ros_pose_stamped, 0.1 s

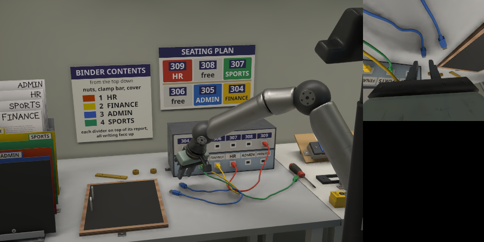R 537 430 55, 48 22 -85, -41 91 0, 28. Camera -736 636 625, 95 -15 -27, -16 -99 -1
pose: {position: {x: 0.5374, y: 0.4304, z: 0.0548}, orientation: {x: -0.200, y: 0.941, z: 0.058, w: 0.268}}
gripper: {position: 0.0277}

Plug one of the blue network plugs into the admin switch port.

pose: {position: {x: 0.5369, y: 0.4313, z: 0.0489}, orientation: {x: -0.197, y: 0.944, z: 0.053, w: 0.260}}
